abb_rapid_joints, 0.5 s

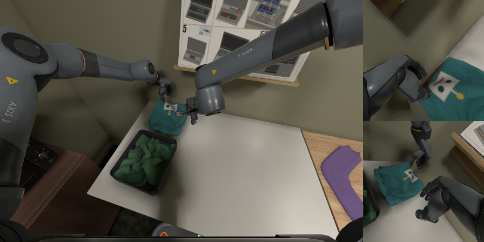R joints 128 48 -128 112 -113 37 -85, 531 -44 156, 8 1 -100, 98 16 8, 37, tips 17 20 123, 26 73 125, 6 74 124, -15 73 121. L joints 104 40 -133 65 -23 21 154, 713 82 123, -1 1 -100, -85 52 1, 38, tips 17 -19 123, 26 -74 125, 6 -74 125, -15 -74 121. Torso joints 685. Base. Head 0 49. Camera 129 0 587, 66 0 -75, 0 -100 0
T_ROB_R: MoveAbsJ [128.1,47.8,-127.6,112.3,-113.3,36.6,-84.6], vmax, fine, tool0;
T_ROB_R: g_MoveTo 36.8;
T_ROB_R: Set_thumb [16.8,20.1,123.2];
T_ROB_R: Set_index [25.9,73.3,124.6];
T_ROB_R: Set_middle [5.6,73.5,124.3];
T_ROB_R: Set_ring [-14.9,73.4,121.1];
T_ROB_L: MoveAbsJ [104.0,40.4,-133.5,65.2,-23.1,21.2,153.6], vmax, fine, tool0;
T_ROB_L: g_MoveTo 38.3;
T_ROB_L: Set_thumb [16.9,-19.4,123.4];
T_ROB_L: Set_index [26.0,-74.1,124.6];
T_ROB_L: Set_middle [5.6,-74.3,124.7];
T_ROB_L: Set_ring [-15.0,-74.2,121.3];
Set_torso [685.1];
Set_base [0.0,0.0,0.0];
Set_head [0.0,48.7];

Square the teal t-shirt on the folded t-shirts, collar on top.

T_ROB_R: g_MoveTo 37.0;
T_ROB_R: Set_thumb [17.0,20.2,123.2];
T_ROB_R: Set_index [26.2,74.2,124.6];
T_ROB_R: Set_middle [5.6,73.9,124.5];
T_ROB_R: Set_ring [-15.3,73.5,121.2];
T_ROB_L: MoveAbsJ [103.1,36.4,-134.7,61.4,-22.1,21.2,155.6], vmax, fine, tool0;
T_ROB_L: g_MoveTo 38.5;
T_ROB_L: Set_thumb [16.8,-19.5,123.4];
T_ROB_L: Set_index [26.1,-74.4,125.0];
T_ROB_L: Set_middle [5.6,-74.3,125.2];
T_ROB_L: Set_ring [-15.2,-74.3,121.3];
